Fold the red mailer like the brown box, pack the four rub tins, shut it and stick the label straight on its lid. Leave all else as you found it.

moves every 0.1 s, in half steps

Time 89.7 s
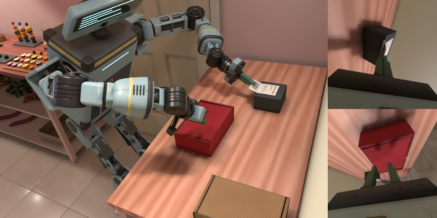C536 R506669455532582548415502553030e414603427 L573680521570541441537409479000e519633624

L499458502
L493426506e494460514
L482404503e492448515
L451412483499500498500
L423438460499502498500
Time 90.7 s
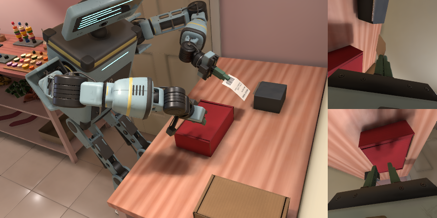C536 R506668455532582548415502553030e414602427 L539659502570537439533408481000e523623607

L390512424499502496500e504504374
L389510422499504496500e495506370
L393512428497502497500e485512371
L414508442497502497500
L440504459
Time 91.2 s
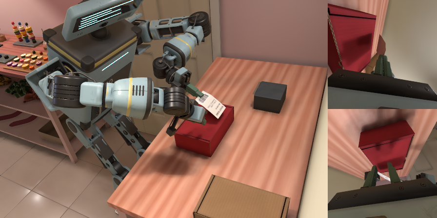C536 R506668455532582548415502553030e414603427 L512661482570534437530406482000e521625574

L471504479
L492500494
hold
hold
L500500500
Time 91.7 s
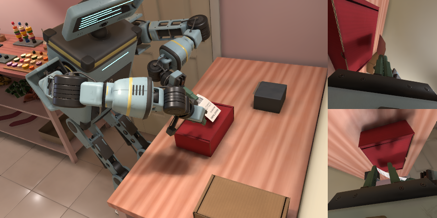C536 R506668455532582548415502553030e414603427 L508662480570534437529406482000e520626570

hold
hold
R501500502
hold
hold
L500504500
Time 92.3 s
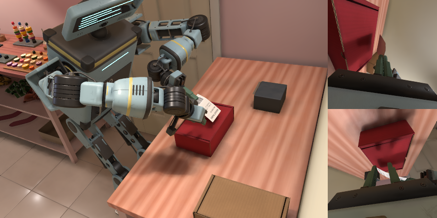C536 R506668455532582548415502553030e414603427 L508662480570534437529406482000e520626570

L497528503
R501502504 L493552504
R514504519500502500500 L490560507e497532489
R526508538 L488552508e497524490
R537516556 L490546507
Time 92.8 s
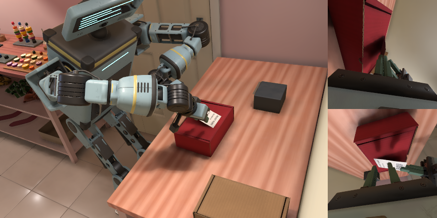C536 R510670460533582547416502554030e417603429 L505674481570534437529406482000e519633568

R540526563 L491540505
R532540553 L495528504
R522546533 L498514501
R511548516 L500506500
R503544503 L500500500500500500513
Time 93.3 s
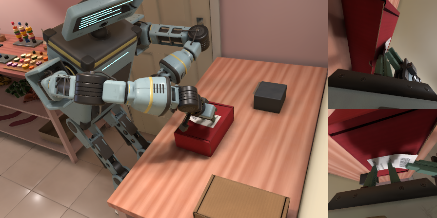C536 R516680471532582547416502554030e426608435 L504680482570534437529406482000e519637567

R500526500 L500494500
L496488501
L484492511
L474492518
L465490521e497496489
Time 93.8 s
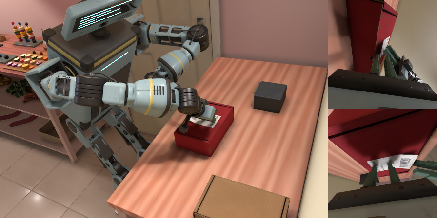C536 R516681470533581548416502554030e427609435 L500677484570534437529406482013e519637567

L468484520503500503487
L494478502515500521500
L522476483526500538500
L538482472525500541500
L541498471518500532500
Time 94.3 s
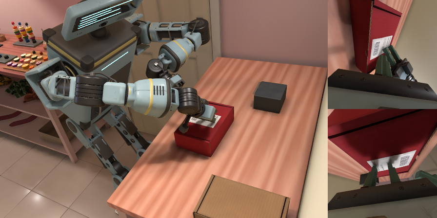C536 R516681470533581548416502554030e427609435 L502672482558559444551420469000e520631570

L535528477510500518500
L525548484e501520502
L512548492e499520498
L505532496
L502516499
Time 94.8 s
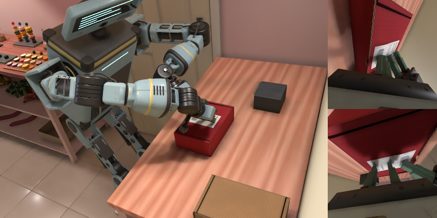C536 R516681470533581548416502554030e427609435 L507681480555562445554423467000e520634571

R500516500 L502508499
R500500500 L502492499
R496480495498500501530 L501470502502500501540
R481456470498500501500 L499438517500500500540
R462438442 L497420538500500500540
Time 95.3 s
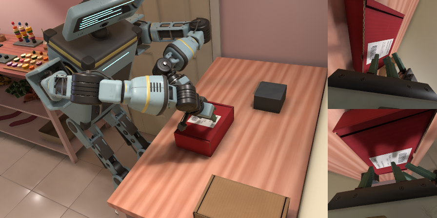C536 R514675466532582547416502554056e424606434 L507672482555563445554423467028e521631572

R447430420 L506424575500500500530e512450569
R444424410 L516436602
R452436424e438484466 L518452597
R465456446e457498475 L515468573
R483476470e480502487 L510484539
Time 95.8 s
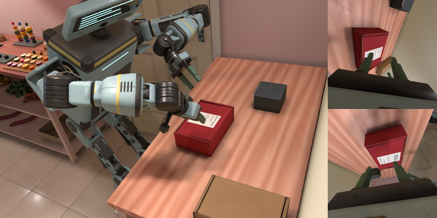C536 R502659448533582547416502554060e408600425 L509658504555563445554423467050e524622595

R495490489
hold
L502500499
hold
L500500500
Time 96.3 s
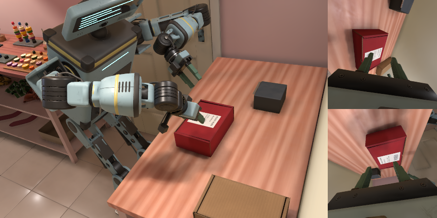C536 R501658447532582547416502554060e408600424 L510658504555563445555423466050e524621597

hold
hold
hold
hold
hold
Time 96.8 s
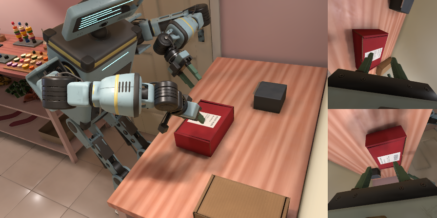C536 R501658447532582547416502554060e408600424 L510658504555563445555423467050e524621597

hold
hold
hold
hold
hold
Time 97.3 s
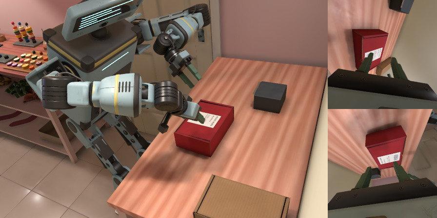C536 R501658447532582547416502554060e408600424 L510658504555563445555423466050e524621597

done
